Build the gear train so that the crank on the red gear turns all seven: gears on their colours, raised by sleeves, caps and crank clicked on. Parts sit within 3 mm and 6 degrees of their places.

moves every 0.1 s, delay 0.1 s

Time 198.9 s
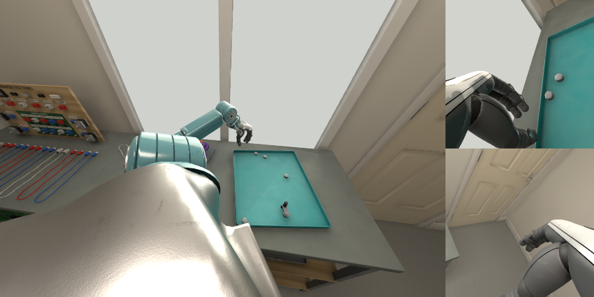C541 R605518235500600500595500532096t515488623i521606624m504606625e591510167 L532620397499600500421500439029t515475625i524432625m507431626e453585341 E571542

L561516492499510500500
L552525493500508499500
L540532495501506499500
L524530496500504499500
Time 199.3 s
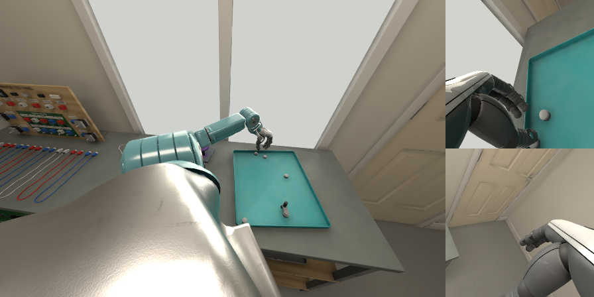C541 R605518235500600500595500532096t515488623i521606624m504606625e591510167 L555628394499600500413499450029t515475625i524432625m507431626e470584348 E571542

L510522498500502499500
L502512499
hold
hold
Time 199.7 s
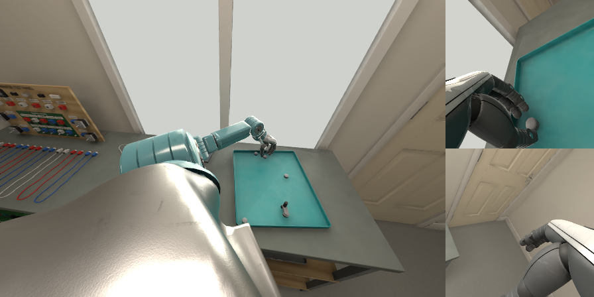C541 R605518235500600500595500532096t515488623i521606624m504606625e591510167 L560636393499600500412500452029t515475625i524432625m507431626e477588346 E571542

hold
L500503501
L500507501
L500510500
L500510500500501499500
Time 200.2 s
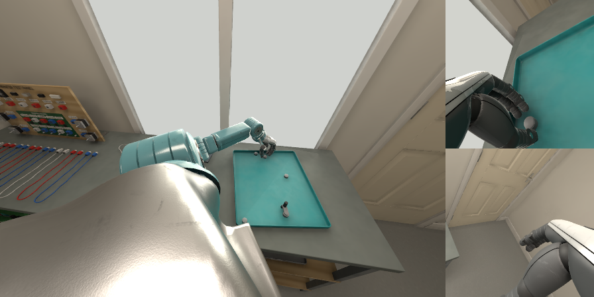C541 R605518235500600500595500532096t515488623i521606624m504606625e591510167 L560638393500600500412500452029t515475625i524432625m507431626e477588345 E571542

L500507500
L500503500500500500500
hold
Lt500496500i500503500m500504500
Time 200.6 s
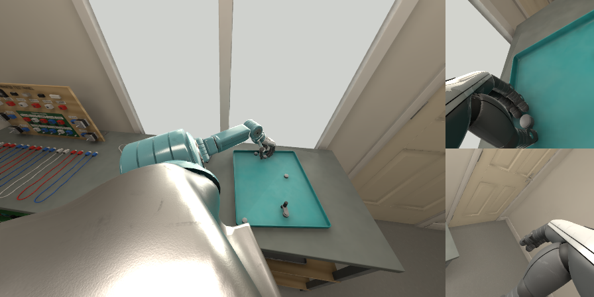C541 R605518235500600500595500532096t515488623i521606624m504606625e591510167 L560640394500600500412500453029t515475625i524432625m507431626e477589345 E571542

Lt500490500i500508500m500509500
Lt500495499i500505500m500504499
Lt500491498i500504499m499504498
L500501500t501486496i499506498m499506497
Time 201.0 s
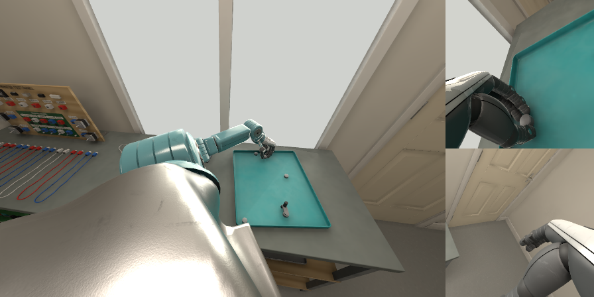C541 R605518235500600500595500532096t515488623i521606624m504606625e591510167 L560640393500600500412500453017t515469625i524437625m507437625e477589345 E571542

Lt501483495i499507498m499508498
Lt501486496i499508498m500507498
hold
L500500500t501489497i499507498m500505498
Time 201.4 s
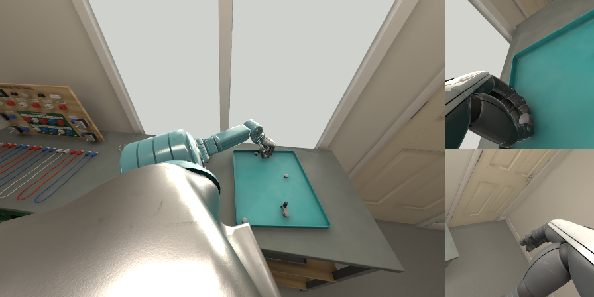C541 R605518235500600500595500532096t515488623i521606624m504606625e591510167 L560640393500600500412500453012t515465624i524438625m506439625e477589345 E571542

Lt501491497i499505498m500504498
hold
L500499500
L499493500m500503499
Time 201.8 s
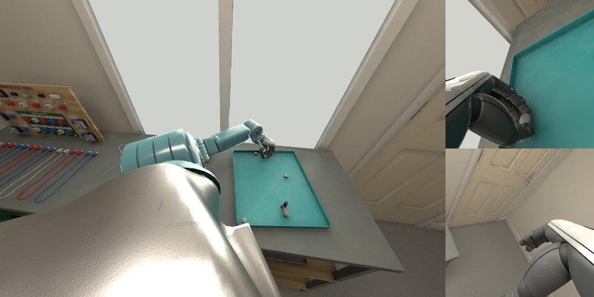C541 R605518235500600500595500532096t515488623i521606624m504606625e591510167 L560640393500600500412500453012t516466624i524438625m506439624e477589345 E571542

L496485501500499500500
L483476504500497500500
L467471506500495500500
L452474508500493500500
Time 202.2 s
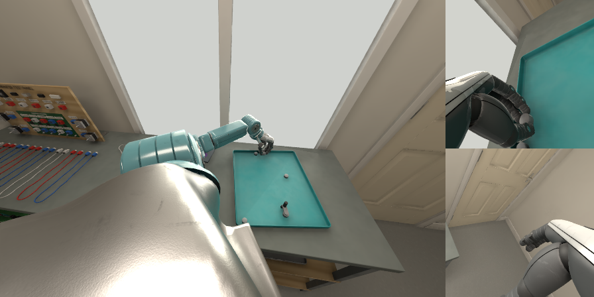C541 R605518235500600500595500532096t515488623i521606624m504606625e591510167 L555633394500600500413500450012t516466624i524438625m506439625e473587346 E571542

L442481510499491500500t500490497i499506499m500505498e455492492
L438487511499490500500t501488496i499507498
L436490511500490501500t501487496i499508498m500506498
L436491512500489501500
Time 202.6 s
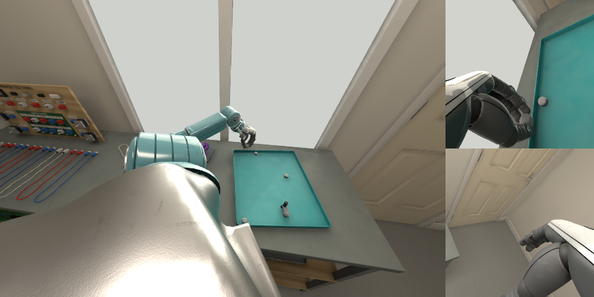C541 R605518235500600500595500532096t515488623i521606624m504606625e591510167 L531625398501600500420500439012t516465624i524438625m506439625e455583343 E571542

L435492512500488501500t501486496
L435492512500488500500
L435492511500488500500
L435492511500488501500
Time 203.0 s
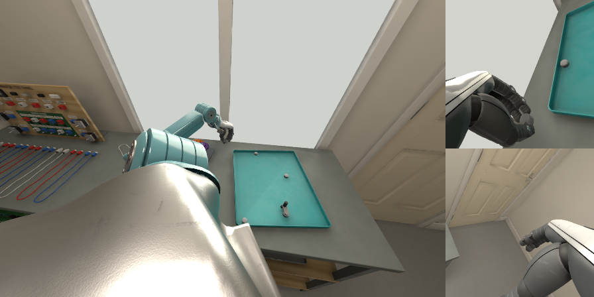C541 R605518235500600500595500532096t515488623i521606624m504606625e591510167 L504620403501600500432501427012t516465624i524438625m507439625e442584333 E571542

L436492511500488501500
L436491512499488501500
L436492511499489501500
L436493511500490501500
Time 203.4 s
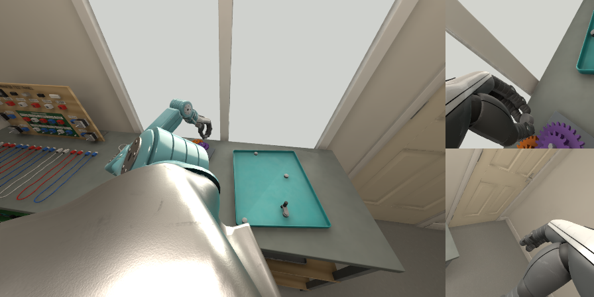C541 R605518235500600500595500532096t515488623i521606624m504606625e591510167 L476617408500600500445500416012t516465624i524438625m507439625e433583326 E571542

L438496511500490500500
L445504510500491500500
L456513508500493501500
L474518505
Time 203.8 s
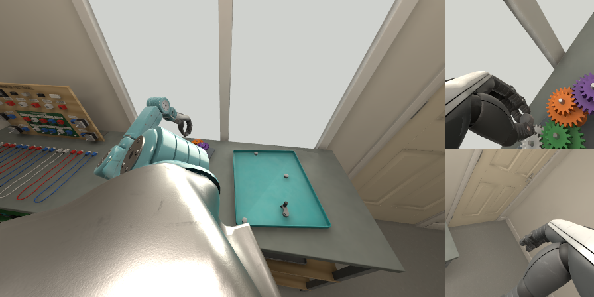C541 R605518235500600500595500532096t515488623i521606624m504606625e591510167 L452617412501600499457500410012t516465624i524438625m507439625e429581322 E571542

L490517502
L498511500t501489497i498507498
L500504500500499500500t500491497i498506498m499505498
hold
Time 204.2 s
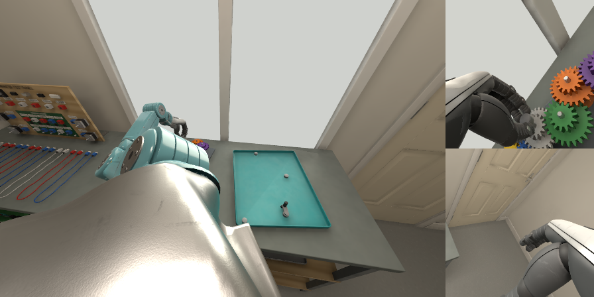C541 R605518235500600500595500532096t515488623i521606624m504606625e591510167 L447622413500600499458500409012t516466624i524438625m507440625e430582322 E571542

Lm500504498
hold
L500502500501500500500
L500505500
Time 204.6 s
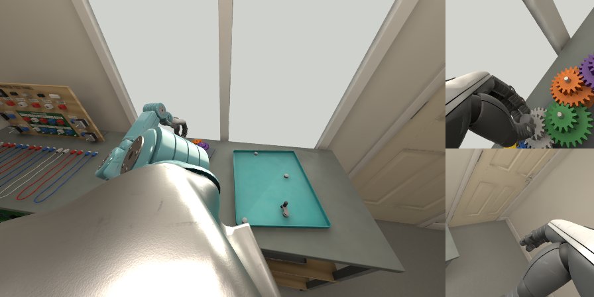C541 R605518235500600500595500532096t515488623i521606624m504606625e591510167 L447622413500600500459500409012t515466624i523438625m507440625e430582322 E571542

L500506499
L500506500
L500505500
L500505500
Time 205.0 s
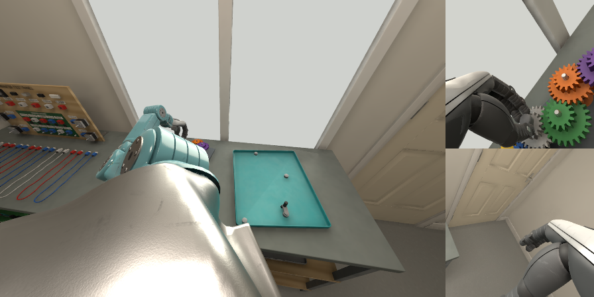C541 R605518235500600500595500532096t515488623i521606624m504606625e591510167 L447625413500600500459500409012t515466624i523438625m507440624e430583321 E571542

L499504500
Lt501490497i500505499
hold
L500500500
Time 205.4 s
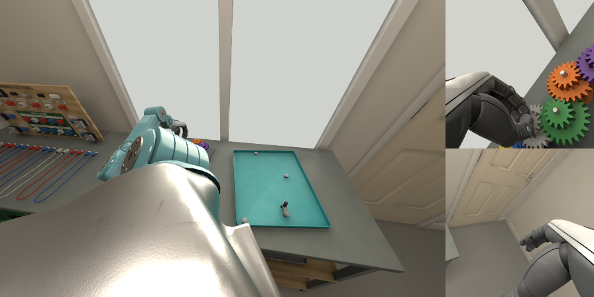C541 R605518235500600500595500532096t515488623i521606624m504606625e591510167 L447626413500600500459500409012t515466624i524438625m507440624e430583321 E571542

Lt501491498
Lt500496499i499502499m500502499
L500499500t499500500i499500500m500499500
Lt500501500i500499500
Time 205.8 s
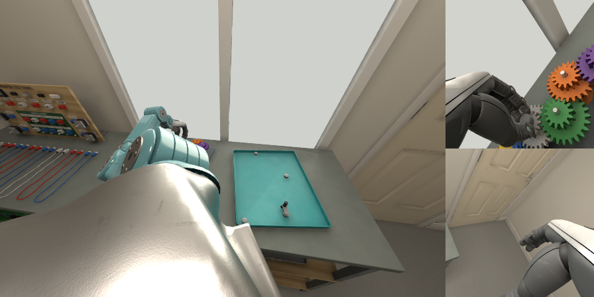C541 R605518235500600500595500532096t515488623i521606624m504606625e591510167 L447626413500600500459500409013t515467624i524438625m507440624e430583321 E571542

L500499500t500501500i500498500m500498500
Lt500502500i500497500m500498500
Lt500504500i500496500m500496500
Lt500505500m500495500
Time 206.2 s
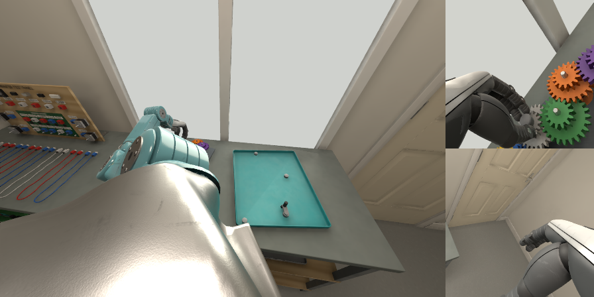C541 R605518235500600500595500532096t515488623i521606624m504606625e591510167 L447626413500600500459500409018t515469625i524436625m507437625e430583321 E571542

Li500498500
Li500499500m500498501
hold
L501495500t500501500
L501487499
